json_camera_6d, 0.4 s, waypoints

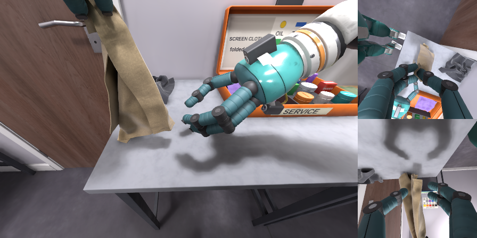R 26 -15 215, -82 42 39, 0 67 -74, 39, tips 0 -28 144, 12 29 146, -12 29 146. L -84 -114 113, 0 74 67, -36 -62 69, 0, tips 0 7 144, 12 -7 144, -12 -5 142. Base. Head 0 42. Camera 228, 0 -74 -67
{"right": {"position": [0.026, -0.015, 0.215], "rotation": [0.574, 0.606, 0.551, -0.003, 0.674, -0.739], "gripper": 0.039, "thumb": [0.000, -0.028, 0.144], "index": [0.012, 0.029, 0.146], "middle": [-0.012, 0.029, 0.146]}, "left": {"position": [-0.084, -0.114, 0.113], "rotation": [-0.931, 0.245, -0.270, -0.365, -0.623, 0.692], "gripper": 0.000, "thumb": [0.000, 0.007, 0.144], "index": [0.012, -0.007, 0.144], "middle": [-0.012, -0.005, 0.142]}, "base": [0.000, 0.000, 0.000], "head": [0.001, 0.734]}

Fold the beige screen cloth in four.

{"right": {"position": [-0.004, -0.007, 0.221], "rotation": [0.574, 0.606, 0.551, -0.003, 0.674, -0.739], "gripper": 0.046, "thumb": [0.000, -0.032, 0.145], "index": [0.012, 0.031, 0.147], "middle": [-0.012, 0.031, 0.147]}, "left": {"position": [-0.084, -0.114, 0.113], "rotation": [-0.931, 0.245, -0.270, -0.365, -0.623, 0.692], "gripper": 0.000, "thumb": [0.000, 0.002, 0.142], "index": [0.012, -0.001, 0.143], "middle": [-0.012, 0.002, 0.139]}, "base": [0.000, 0.000, 0.000], "head": [-0.002, 0.734]}
